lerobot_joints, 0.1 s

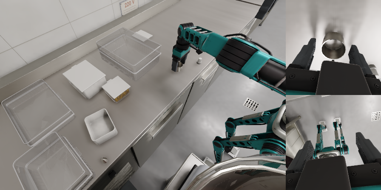R joints 132 33 -98 98 -53 100 -113, 380 -115 303, 0 0 -100, 0 -100 0, 94. L joints 100 9 -123 51 -61 73 -146, 595 115 32, 0 0 -100, 0 -100 0, 74. Torso joints 206. Camera 311 676 589, 42 -40 -81, -72 -69 -4
{"right_j1.pos": 131.7, "right_j2.pos": 32.6, "right_j3.pos": -97.6, "right_j4.pos": 98.3, "right_j5.pos": -53.1, "right_j6.pos": 99.8, "right_j7.pos": -113.4, "right_grip.pos": 100, "left_j1.pos": 100.1, "left_j2.pos": 9.3, "left_j3.pos": -123.4, "left_j4.pos": 50.5, "left_j5.pos": -61.0, "left_j6.pos": 73.3, "left_j7.pos": -146.1, "left_grip.pos": 79, "t1.pos": 206.0}

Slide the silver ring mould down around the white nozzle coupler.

{"right_j1.pos": 131.7, "right_j2.pos": 32.6, "right_j3.pos": -97.6, "right_j4.pos": 98.3, "right_j5.pos": -53.1, "right_j6.pos": 99.8, "right_j7.pos": -113.4, "right_grip.pos": 100, "left_j1.pos": 99.5, "left_j2.pos": 9.5, "left_j3.pos": -123.7, "left_j4.pos": 51.2, "left_j5.pos": -61.6, "left_j6.pos": 71.9, "left_j7.pos": -145.5, "left_grip.pos": 36, "t1.pos": 206.0}
